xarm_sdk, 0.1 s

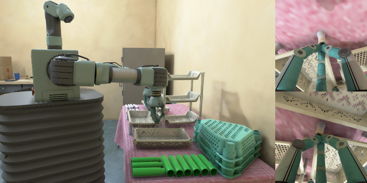R 567 -6 87, 6 3 -100, -76 65 -3, 0, tips 0 -8 147, 6 3 147, -7 3 147. L 666 253 87, 1 -7 -100, 100 -10 2, 0, tips 0 8 146, 5 -4 147, -8 -3 146. Base. Camera -30 -961 459, 43 88 -17, 90 -44 1
right.set_servo_cartesian([567.3, -6.0, 86.7, -178.4, 3.5, -130.4])
right.set_gripper_position(0)
right.move_thumb(0.0, -8.0, 147.4)
right.move_index(6.2, 2.9, 147.4)
right.move_middle(-6.7, 3.2, 147.1)
left.set_servo_cartesian([665.6, 253.1, 87.0, 179.0, 3.8, 84.4])
left.set_gripper_position(0)
left.move_thumb(0.0, 7.8, 146.3)
left.move_index(5.5, -4.0, 146.7)
left.move_middle(-7.7, -3.1, 146.4)
base.move(0.0, 0.0, 0.0)

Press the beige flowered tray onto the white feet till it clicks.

right.set_servo_cartesian([532.1, 6.4, 90.9, -178.7, 2.5, -129.4])
right.set_gripper_position(3)
right.move_thumb(0.0, -3.4, 145.2)
right.move_index(1.0, -0.8, 144.4)
right.move_middle(-1.0, 0.2, 143.8)
left.set_servo_cartesian([629.3, 266.6, 90.8, 179.2, 2.8, 84.4])
left.move_thumb(0.0, 4.1, 144.3)
left.move_index(0.7, -2.4, 144.5)
left.move_middle(-3.4, -0.6, 144.2)
base.move(0.0, -0.1, 0.0)
